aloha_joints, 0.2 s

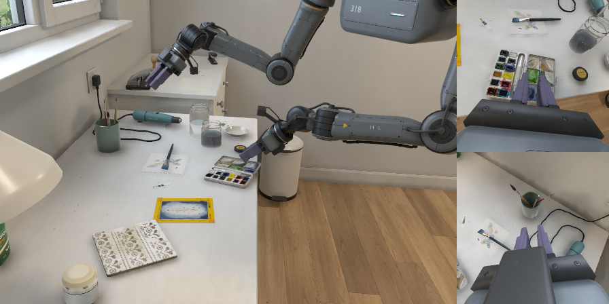R joints 6 15 46 101 -68 -55 22, 504 -532 212, 71 -8 -70, 7 -98 18, 21. L joints 18 12 -74 92 0 -41 -152, 362 -172 63, 43 -60 -67, -81 -59 0, 21. Torso joints 568. Base. Camera 1063 735 592, -52 -75 -42, -83 56 4
[0.306, 0.215, -1.294, 1.610, -0.003, -0.716, -2.656, 0.22, 0.100, 0.260, 0.796, 1.755, -1.190, -0.953, 0.391, 0.22, 0.568, 0.000, 0.000, 0.000]

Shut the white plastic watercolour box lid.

[0.312, 0.207, -1.438, 1.621, 0.168, -0.715, -2.674, 0.22, 0.099, 0.260, 0.796, 1.755, -1.190, -0.953, 0.391, 0.22, 0.568, 0.000, 0.000, 0.000]
